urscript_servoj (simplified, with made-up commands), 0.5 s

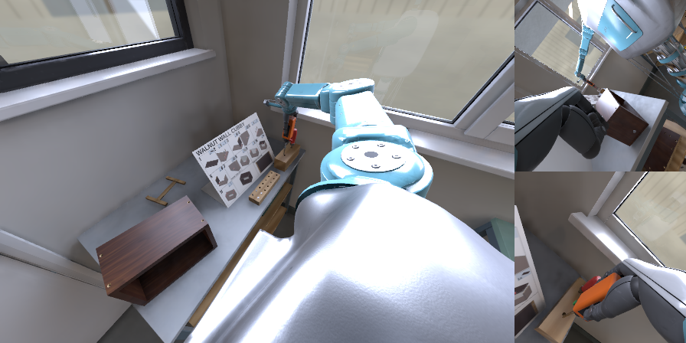R joints 76 81 -91 57 61 -62 80, 352 -777 1022, 0 2 -100, -2 -100 -2, 37, tips 14 18 128, 22 70 129, 4 70 131. L joints 74 52 -73 71 135 -81 -101, 481 245 1088, 9 -36 -93, 32 89 -32, 0, tips 21 -44 81, 17 -48 124, 6 -43 74. Torso joints 418. Base. Head -57 46. Camera 79 -68 1477, 38 -59 -71, -84 -54 0
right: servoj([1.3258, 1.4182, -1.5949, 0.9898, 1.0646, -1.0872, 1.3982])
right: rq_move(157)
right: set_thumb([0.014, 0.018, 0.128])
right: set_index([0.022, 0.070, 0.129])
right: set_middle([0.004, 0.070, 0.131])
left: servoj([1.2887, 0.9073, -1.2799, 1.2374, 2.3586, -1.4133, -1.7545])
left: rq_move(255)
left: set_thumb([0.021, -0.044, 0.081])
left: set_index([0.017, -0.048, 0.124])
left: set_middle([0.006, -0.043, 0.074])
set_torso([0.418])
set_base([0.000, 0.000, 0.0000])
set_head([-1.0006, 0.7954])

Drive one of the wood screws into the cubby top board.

right: servoj([1.3547, 1.5268, -1.5632, 1.2021, 1.0117, -1.1046, 1.3507])
right: rq_move(198)
right: set_thumb([0.014, 0.036, 0.126])
right: set_index([0.021, 0.059, 0.126])
right: set_middle([0.004, 0.058, 0.127])
left: set_thumb([0.022, -0.045, 0.081])
left: set_index([0.017, -0.047, 0.125])
left: set_middle([0.007, -0.044, 0.074])
set_base([0.000, 0.000, 0.0002])
set_head([-0.9988, 0.7957])
